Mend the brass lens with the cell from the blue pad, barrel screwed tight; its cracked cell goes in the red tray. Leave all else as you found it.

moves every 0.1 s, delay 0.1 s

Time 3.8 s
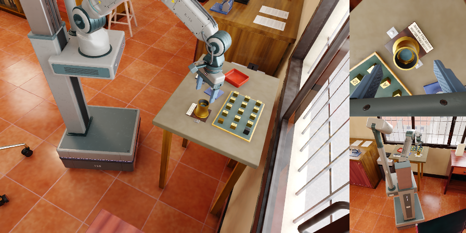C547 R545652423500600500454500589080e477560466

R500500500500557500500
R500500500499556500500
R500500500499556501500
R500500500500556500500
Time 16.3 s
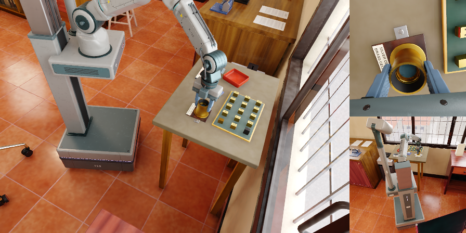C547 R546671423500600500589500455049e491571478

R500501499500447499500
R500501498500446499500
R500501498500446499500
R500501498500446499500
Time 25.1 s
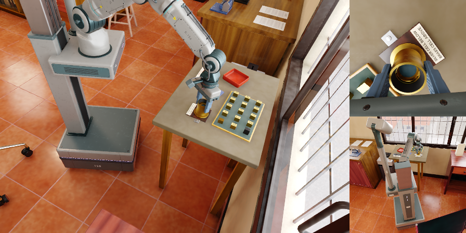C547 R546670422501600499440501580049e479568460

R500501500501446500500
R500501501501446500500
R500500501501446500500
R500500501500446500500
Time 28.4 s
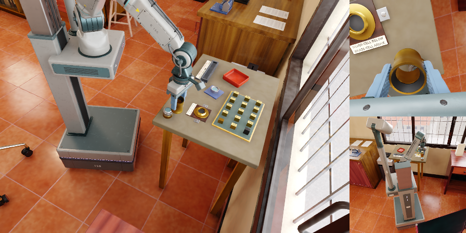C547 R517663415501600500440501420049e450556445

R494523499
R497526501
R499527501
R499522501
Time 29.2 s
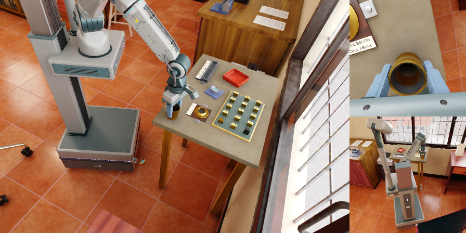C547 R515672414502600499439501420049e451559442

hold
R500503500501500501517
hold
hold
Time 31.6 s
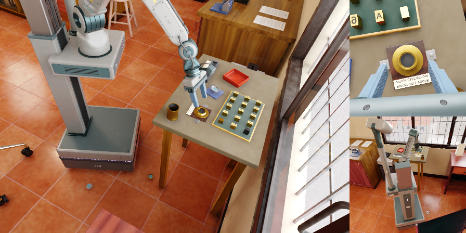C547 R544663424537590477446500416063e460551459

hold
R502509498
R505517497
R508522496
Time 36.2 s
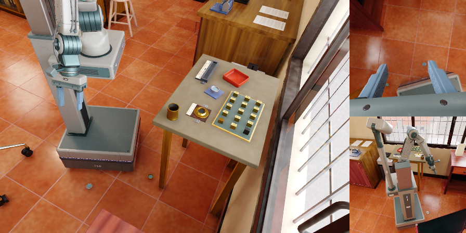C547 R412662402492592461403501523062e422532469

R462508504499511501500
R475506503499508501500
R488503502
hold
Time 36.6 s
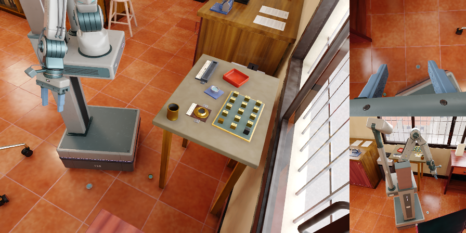C547 R395666403485591461408501538062e423535463

hold
hold
hold
R500502500e496501500
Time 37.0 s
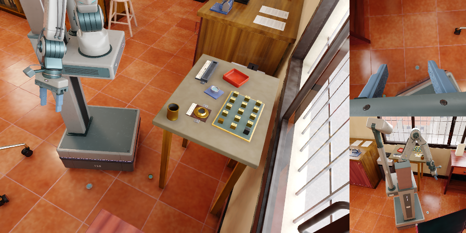C547 R394666404484591461408501539062e424535462

R500505500e495504500
R500508500e498508501
R500511500e500511501
R500514500e500514501
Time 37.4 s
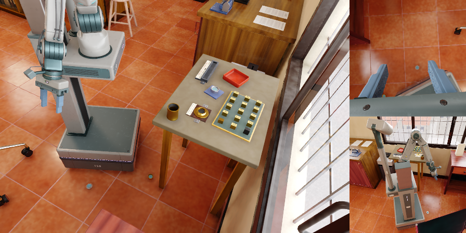C547 R394669403484591461408501539062e423537462

R500517500e499517501
R500520500e500520500
R500523500e502522497
R500526500e504524493
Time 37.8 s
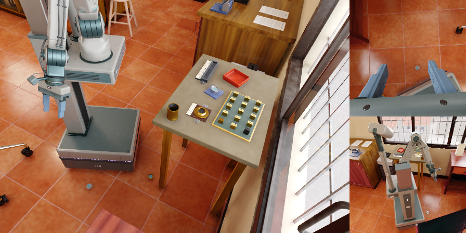C547 R394676403484591461408501539062e423544462

R501523500e502522496
R501519500e500520501
R500520500e500520501
R500521500e500521500
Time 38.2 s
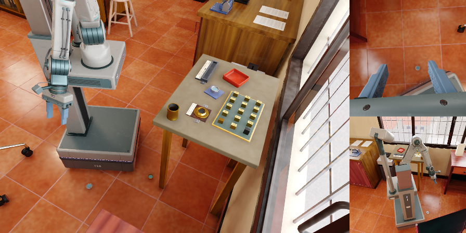C547 R394686403484591461408501539062e424554461

R500521500e500521500
R500520500e500521500
R500520500e500520501
R500520500e500521501
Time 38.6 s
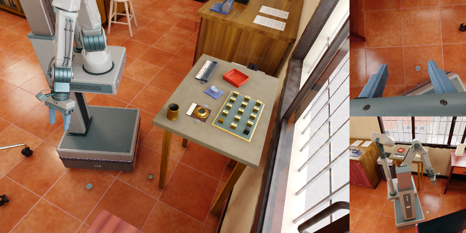C547 R394695403484591461408501539062e424563460

R500521500e500521500
R500521500e500521500
R500520500e499520501
R500521500e500521500
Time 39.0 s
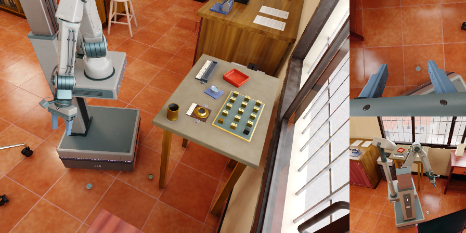C547 R394704403484591461408501539062e424572460

R500521500e500521500
R500521500e500521501
R500521500e500522500
R500521500e500521500
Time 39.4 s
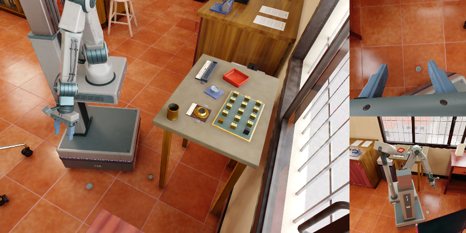C547 R394713403484591461408501539062e424581461

R500521500e500520500
R500520500e499520501
R500521500e500521500
R500521500e500521500
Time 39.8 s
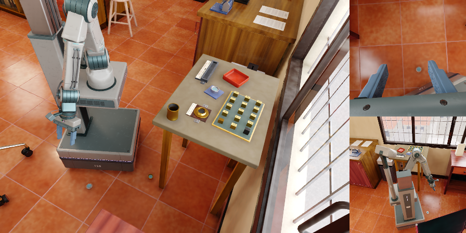C547 R394722403484591461408501539062e424590460

R500520500e500521501
R500521500e500521500
R500521500e500521500
R500521500e500521500
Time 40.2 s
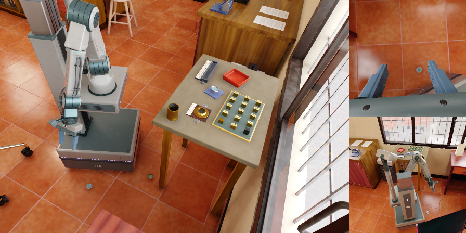C547 R394731403484591461408501539062e424599460

R500521500e500521500
R500521500e500521500
R500521500e500521500
R500520500e500521501
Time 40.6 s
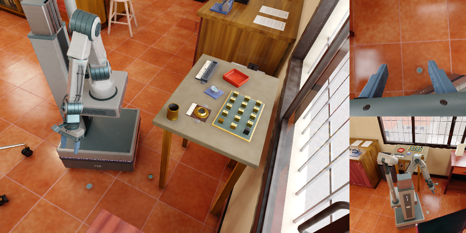C547 R394740403484591461408501539062e424609460

R500521500e500521500
R500520500e499520501
R500521500e500521500
R500522501e500521499
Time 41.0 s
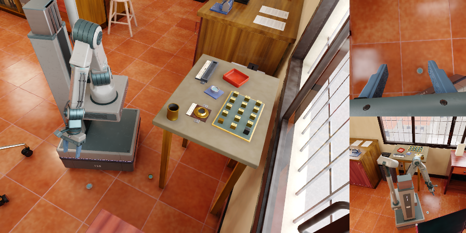C547 R394749403484591461408501539062e424617461

R501520500e500520501
R500520500e500520501
R500520500e500521501
R500519500e498520503
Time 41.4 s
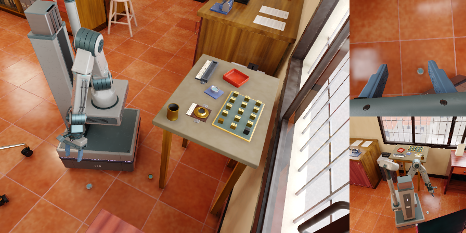C547 R394758403484591461408501539062e424626461

R500515500e496517507
R500512500e497514505
R500509500e499509502
R500506500e500505499
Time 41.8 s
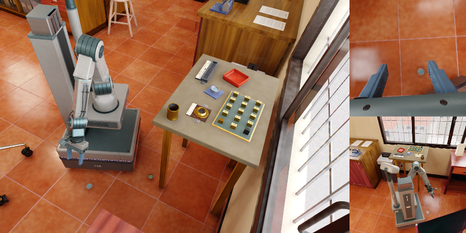C547 R394765403484591461408501539062e422634463

Re500502499
hold
hold
R500508502501503499500
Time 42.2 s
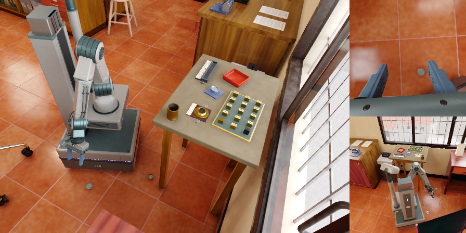C547 R394766403484591461408501539062e422635463

R500518503501507499500
R500530505502512499500
R500539507502515498500
R499544508502518498500
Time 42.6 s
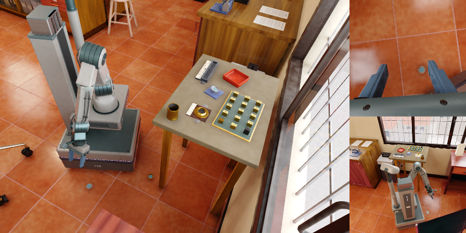C547 R394773405482592464412501548062e427640455

R500546508502518499500
R501546508502518499500
R501545508501518499500
R500545508501519500500
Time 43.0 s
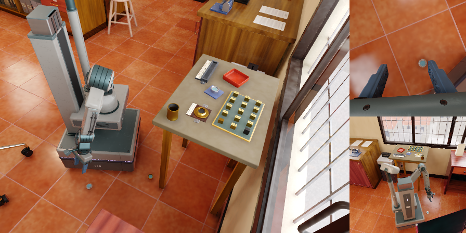C547 R394793408476593473428501569062e437656438

R500546508501518501500
R500545508500518501500
R501545508500518501500
R500546508500518501500
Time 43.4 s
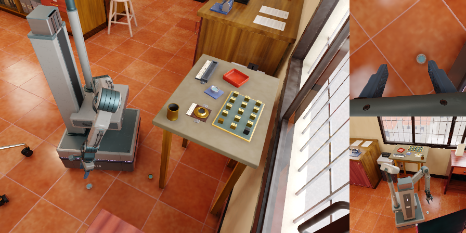C547 R394813412469593482450500587062e444676426

R500547508500517502503
R500547509500515502500
R499547509499513502500
R498545508499511501500
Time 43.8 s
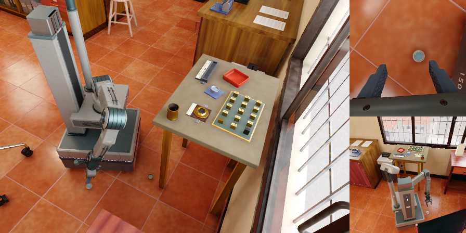C547 R394833415463593491473499596065e449697420

R498543508499508501500
R497541508500505501500
R498539508500503501500
R498537507
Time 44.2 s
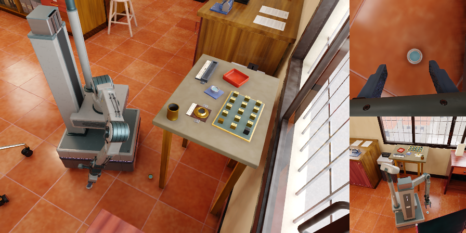C547 R393852419461592495486500599065e451718417

R497535507e494534500
R497529506
R498520504
R500510502
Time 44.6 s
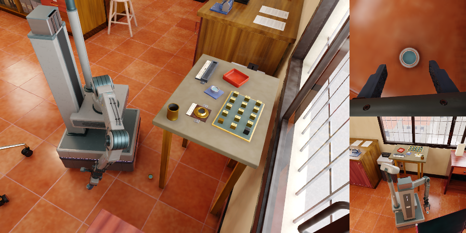C547 R392867422460592495487500599065e450732418

R500504501
hold
hold
R496507500
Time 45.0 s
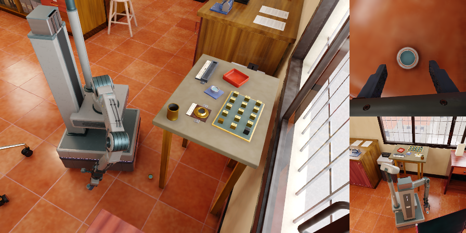C547 R391870422460592495487500599065e449735418

R492516500
R490520500
R492518499
R495511500
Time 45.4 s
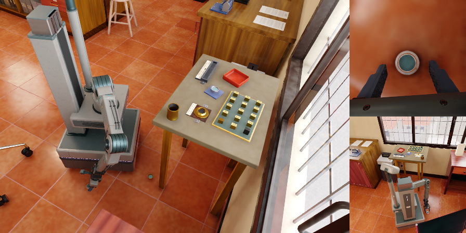C547 R389875422460592495487500599065e447741418

R498504500
hold
R500500499500500500460
R500500500500500500460
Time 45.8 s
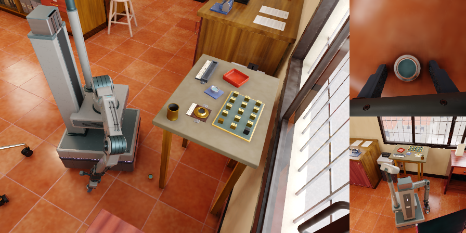C547 R387878422460592495487500599065e446744418

R500500500500500500460
R500500500500500500460
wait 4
R500494500
R500486500
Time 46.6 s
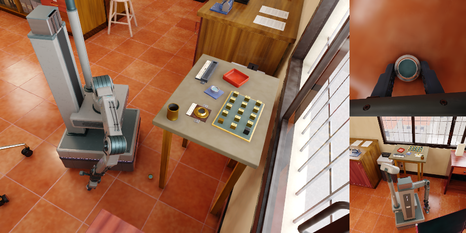C547 R387878422460592495487500599039e445744418

R501475497
R503465495
R504455492
R504450491500498500500
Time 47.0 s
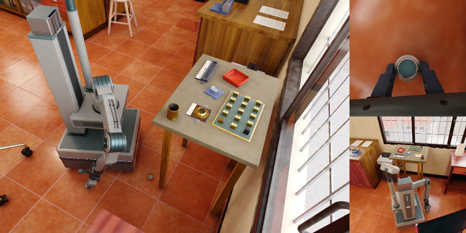C547 R388868421460592495487500599039e446734417

R504448491501496499500
R504447492501493498500
R503447491501490498500e493443504
R503448491501487498500e493444508
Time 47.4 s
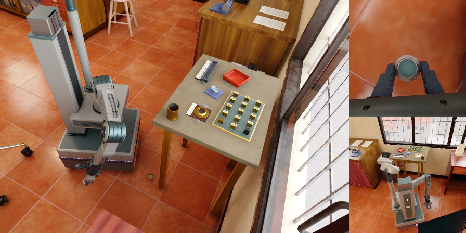C547 R390846417462592493481499598039e447711416

R503449491501485498500e492446511
R503450491500483498500
R503452491500482498500
R503453492500482499500
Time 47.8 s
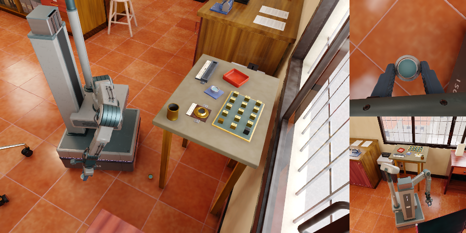C547 R392824413467593486460500592039e444687421

R503452491500482499500
R502452491500482500500
R502453492499482500500
R503453491499482500500
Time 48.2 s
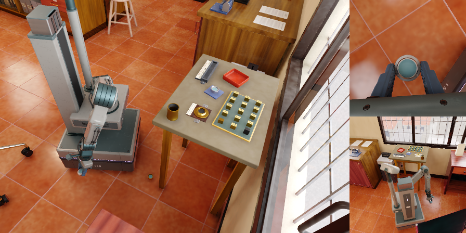C547 R393803409473594478437500577039e439666431

R503452491499482500500
R502453491498482501500
R503454491498482501500
R503456492498484502500
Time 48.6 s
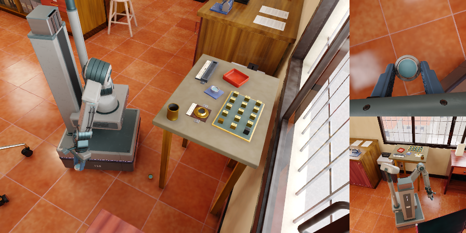C547 R394782406480593469418501557039e432647446

R501465494498487502500
R501477496499491501500
R501489497499496500500
hold
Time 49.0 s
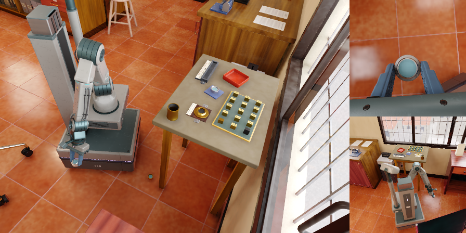C547 R395767403484592463408500540039e422636461

hold
hold
hold
R500498500
R500495500e496495502
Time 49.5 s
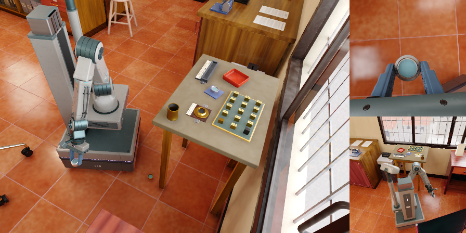C547 R395767403485591462408501539039e422635462

R500492500e497491500
R500489500e499488499
R500485500e501485499
R500482500e501482500
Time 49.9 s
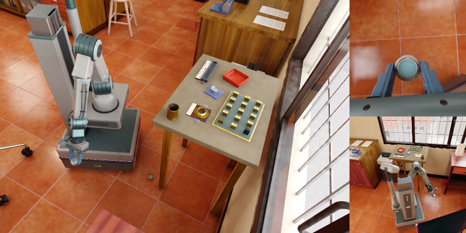C547 R395763403485591462408501539039e421632462

R500479500e500480501
R500477500e498478503
R500474500e496476506
R500475500e497477504
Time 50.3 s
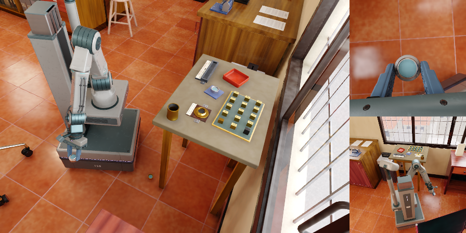C547 R395754403485591462408501539039e420623463

R500477500e499478501
R500478500e500478500
R500479500e500479499
R500479500e500479499
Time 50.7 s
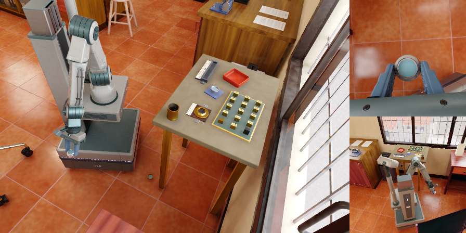C547 R395744403485591462408501539039e420613465

R500479500e500479500
R500480500e501480499
R500479500e500479500
R500478500e499478501
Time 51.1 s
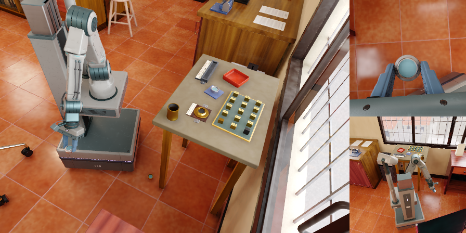C547 R395735403485591462408501539039e420604464

R500478500e500479500
R500480500e501480499
R500480500e501480499
R500479500e500479501
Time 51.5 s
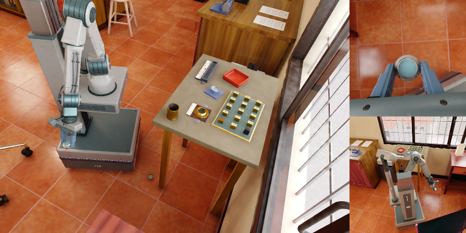C547 R395726403485591462408501539039e420595464

R500478500e499479501
R500479500e500479500
R500480500e501479499
R500480500e501480499
